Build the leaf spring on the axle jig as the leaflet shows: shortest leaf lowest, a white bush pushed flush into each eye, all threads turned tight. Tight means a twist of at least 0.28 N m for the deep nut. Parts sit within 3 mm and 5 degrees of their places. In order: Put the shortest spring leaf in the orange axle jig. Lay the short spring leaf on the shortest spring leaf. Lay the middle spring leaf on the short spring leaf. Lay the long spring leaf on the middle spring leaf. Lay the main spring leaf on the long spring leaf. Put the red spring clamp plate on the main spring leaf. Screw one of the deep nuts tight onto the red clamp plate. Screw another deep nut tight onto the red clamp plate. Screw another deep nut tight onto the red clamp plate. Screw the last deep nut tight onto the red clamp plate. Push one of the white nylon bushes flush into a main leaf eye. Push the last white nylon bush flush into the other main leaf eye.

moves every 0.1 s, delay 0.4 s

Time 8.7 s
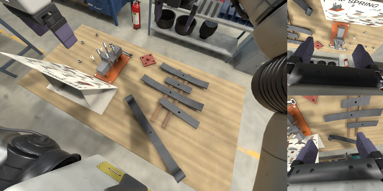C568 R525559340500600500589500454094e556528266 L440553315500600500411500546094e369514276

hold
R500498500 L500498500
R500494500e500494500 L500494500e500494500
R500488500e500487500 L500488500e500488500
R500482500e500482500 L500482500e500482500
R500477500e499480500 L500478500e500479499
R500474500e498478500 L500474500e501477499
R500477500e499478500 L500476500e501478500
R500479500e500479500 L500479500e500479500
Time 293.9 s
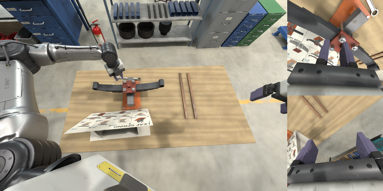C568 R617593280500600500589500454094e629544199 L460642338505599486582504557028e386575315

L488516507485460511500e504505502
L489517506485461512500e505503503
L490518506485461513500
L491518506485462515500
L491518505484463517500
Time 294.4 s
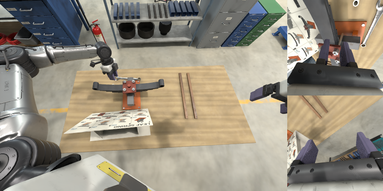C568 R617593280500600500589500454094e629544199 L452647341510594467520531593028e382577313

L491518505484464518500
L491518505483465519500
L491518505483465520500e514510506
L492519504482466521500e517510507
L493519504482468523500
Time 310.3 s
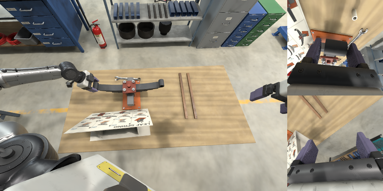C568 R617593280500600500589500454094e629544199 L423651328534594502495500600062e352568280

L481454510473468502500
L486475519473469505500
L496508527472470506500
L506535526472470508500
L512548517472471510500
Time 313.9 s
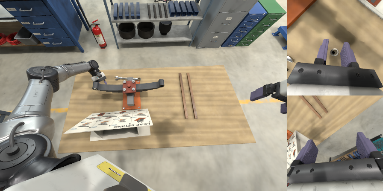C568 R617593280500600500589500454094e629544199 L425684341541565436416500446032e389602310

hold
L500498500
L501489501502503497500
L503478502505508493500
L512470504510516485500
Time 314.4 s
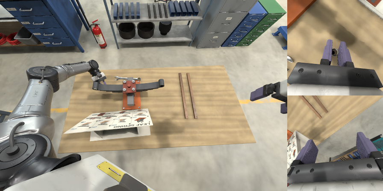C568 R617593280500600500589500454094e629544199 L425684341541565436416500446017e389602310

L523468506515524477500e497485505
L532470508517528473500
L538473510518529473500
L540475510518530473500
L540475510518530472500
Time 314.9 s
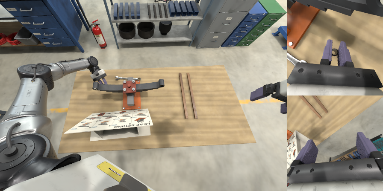C568 R617593280500600500589500454094e629544199 L428675342541565436410519462017e385598309

L540475511518530472500
L539475511517530473500
L539476510517530473500e522498512
L540476510517530472500e524497512
L539475511517530472500
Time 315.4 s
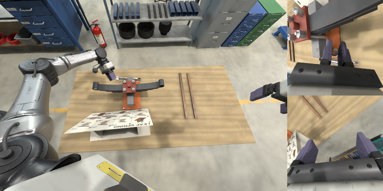C568 R617593280500600500589500454094e629544199 L448661347539566436428565524017e390595314

L540475511518530472500
L541477509517531472500
L542481507517531473500
L545487503517531473500
L546493500517531472500e536503507
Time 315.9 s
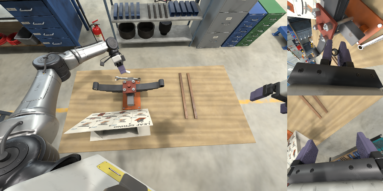C568 R617593280500600500589500454094e629544199 L469648353537567436492571570017e402594320

L547498498516531472500e538503505
L547500497516531473500
L548501496516531473500
L548501496516531473500
L545502496515529474500
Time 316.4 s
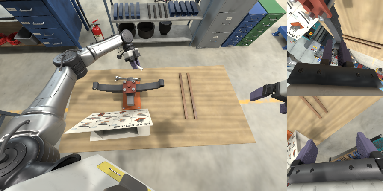C568 R617593280500600500589500454094e629544199 L495640355535569436569527567017e424596325

L541501497514527476500
L532501498511521481500
L523500498508515487500
L511500499504508493500
hold
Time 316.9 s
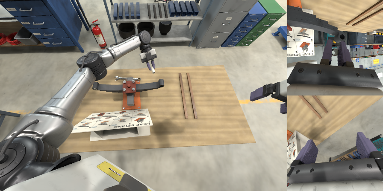C568 R617593280500600500589500454094e629544199 L517641353533570436594478526017e443598324

hold
L500501500500500500500
hold
hold
L502507500
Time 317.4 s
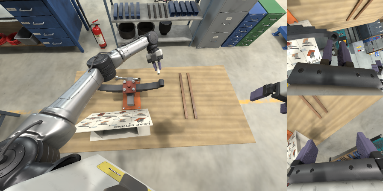C568 R617593280500600500589500454094e629544199 L525641352533570437592461505017e454597323

L505513499
L508517497
L508517498
L507517498
L507516498501500500500
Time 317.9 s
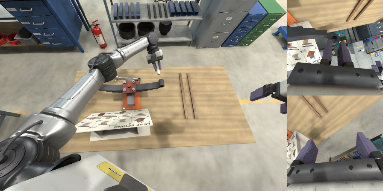C568 R617593280500600500589500454094e629544199 L526643352533570437592461505017e457598322

L506514497
L504510497
L502505498
hold
hold
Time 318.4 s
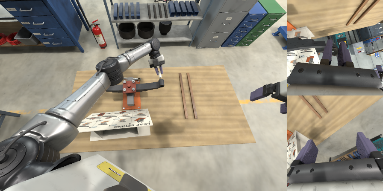C568 R617593280500600500589500454094e629544199 L530652351533570437592461504017e464601319

L500500500
L500500499
L500500498
L500500496
L500500495e491500503
L500500494
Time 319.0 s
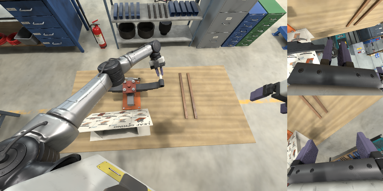C568 R617593280500600500589500454094e629544199 L531653350533570437592461504017e465601318

L500499494
L500500494
L500500494
L500500494
L500500494
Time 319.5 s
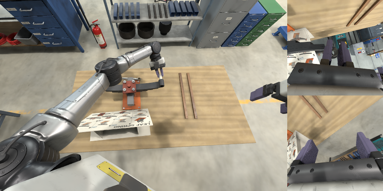C568 R617593280500600500589500454094e629544199 L531653348533571437592461504017e461602319

L501500494
L501500494
L500500494
L500500495
L500500497
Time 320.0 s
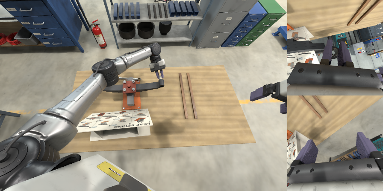C568 R617593280500600500589500454094e629544199 L531653344533571437592461504017e456604320

hold
hold
hold
L500500500500500500540
L500500500500500500540
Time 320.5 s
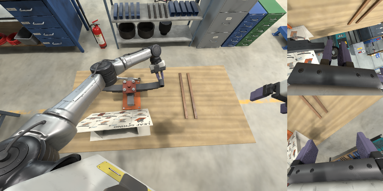C568 R617593280500600500589500454094e629544199 L531653342533570437592461504017e454605320

L500500500500500500540
L500500500500500500540
L500500500500500500540
L500500500500500500540
L500500500500500500540
L500500500500500500540
L500500500500500500538
hold
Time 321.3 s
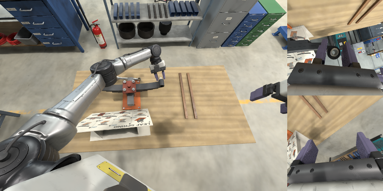C568 R617593280500600500589500454094e629544199 L531653342533570437592461504041e454605320

hold
hold
hold
hold
hold
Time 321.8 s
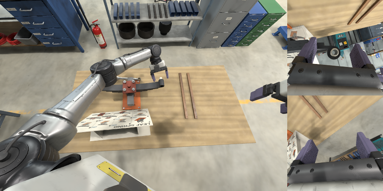C568 R617593280500600500589500454094e629544199 L531653342533570437592461504090e454605320

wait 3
L499497503500498502500
L496491509500494504500
L494484511501487509500
L492479508502478515500
L491477501502471519500e465483511
L492475496502468519500
L492476491502466517500
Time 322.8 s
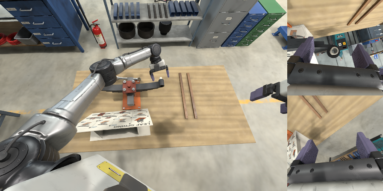C568 R617593280500600500589500454094e629544199 L530652344533571438593464508092e453604321

L491478487502465515500
L489483482501464514500
L491487479501463512500
L497497480501463510500e485489502
L507508485501463508500
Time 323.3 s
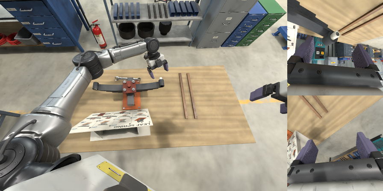C568 R617593280500600500589500454094e629544199 L526639343536585462580492559092e433594326

L513519491501463506500
L514526496501464503500
L511528499501473502500
L510528500500487501500
L509525501
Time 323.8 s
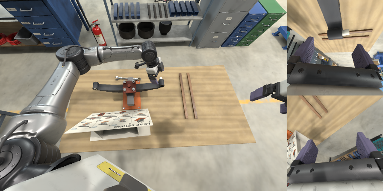C568 R617593280500600500589500454094e629544199 L524636335535593487533501594092e427590327

L508521501
L505514501
L502506500
hold
hold
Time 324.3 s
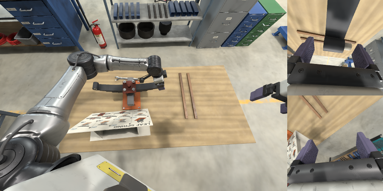C568 R617593280500600500589500454094e629544199 L530650334534594501495500600092e434597325

hold
L500500499500500500460
L500500499500500500460
L500500498500500500460
L500500498
L500500499500500500460
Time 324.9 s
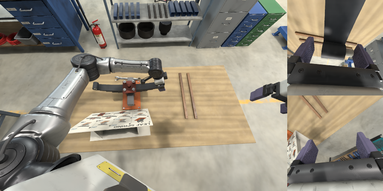C568 R617593280500600500589500454094e629544199 L531654334534594501495500600092e435599324

L500500499500500500460
L500500500500500500460
L500500500500500500460
L500500500500500500460
L500500500501500500460
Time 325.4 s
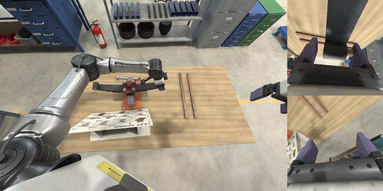C568 R617593280500600500589500454094e629544199 L531654333534594501495500600073e435599324

L500500501500500500490
L500500501500500500490
L500500501500500500490
hold
hold
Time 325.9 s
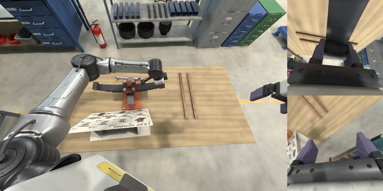C568 R617593280500600500589500454094e629544199 L531654333534594502495500600045e435599324

hold
hold
hold
L500500501500500500517
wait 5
L498494499
L494483499e493488504
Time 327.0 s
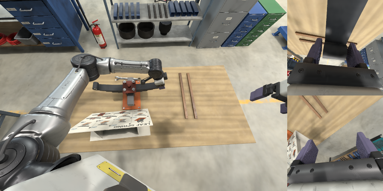C568 R617593280500600500589500454094e629544199 L531654333534594502495500600062e435599324

L492469500
L493457501
L498450500
L504449500
L508456500
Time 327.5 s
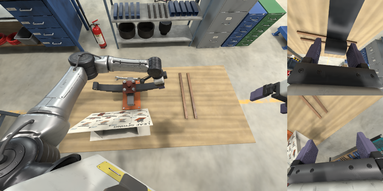C568 R617593280500600500589500454094e629544199 L530649333534594502495500600062e434597325

L508467500
L505480500
hold
L500499500
hold
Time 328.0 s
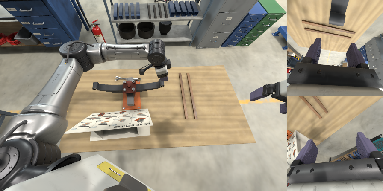C568 R617593280500600500589500454094e629544199 L531623333534594502495500600062e434584328

hold
hold
hold
hold
hold
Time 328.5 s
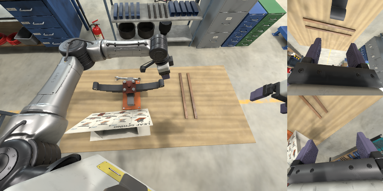C568 R617593280500600500589500454094e629544199 L531621333534594502495500600062e434583329

hold
hold
hold
hold
